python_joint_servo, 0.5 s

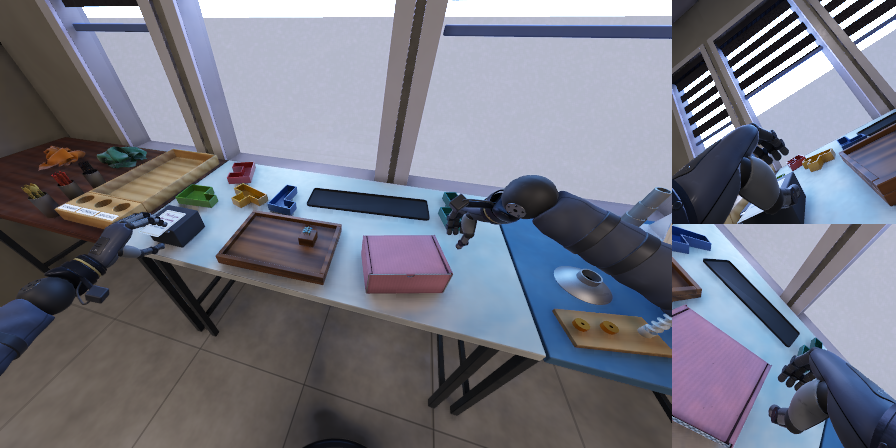R joints 69 58 -63 106 57 -73 42, 585 -273 140, 0 0 -100, 100 7 0, 34, tips 15 22 125, 21 71 125, 4 71 125, -13 72 122, -27 74 109. L joints -17 62 14 90 -14 23 83, 556 498 128, 76 -27 -59, -59 7 -80, 44, tips 14 -17 124, 21 -76 125, 4 -77 125, -13 -77 121, -27 -79 109. Torso joints 617. Base. Head 4 41. Camera 134 5 557, 76 5 -65, 6 -100 0
right.servo_j([1.202, 1.013, -1.106, 1.853, 0.999, -1.269, 0.736])
right.gripper.move(0.034)
right.move_thumb(0.015, 0.022, 0.125)
right.move_index(0.021, 0.071, 0.125)
right.move_middle(0.004, 0.071, 0.125)
right.move_ring(-0.013, 0.072, 0.122)
right.move_little(-0.027, 0.074, 0.109)
left.servo_j([-0.293, 1.085, 0.248, 1.566, -0.247, 0.394, 1.450])
left.gripper.move(0.044)
left.move_thumb(0.014, -0.017, 0.124)
left.move_index(0.021, -0.076, 0.125)
left.move_middle(0.004, -0.077, 0.125)
left.move_ring(-0.013, -0.077, 0.121)
left.move_little(-0.027, -0.079, 0.109)
torso.move(0.617)
base.move(0.000, 0.000, 0.000)
head.move(0.062, 0.713)

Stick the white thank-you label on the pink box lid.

right.servo_j([1.203, 1.015, -1.105, 1.855, 1.001, -1.271, 0.736])
right.move_thumb(0.015, 0.022, 0.124)
right.move_index(0.021, 0.072, 0.125)
left.servo_j([0.039, 0.966, 0.155, 1.057, -0.287, 0.767, 1.236])
left.move_thumb(0.015, -0.017, 0.124)
torso.move(0.616)
head.move(0.064, 0.713)
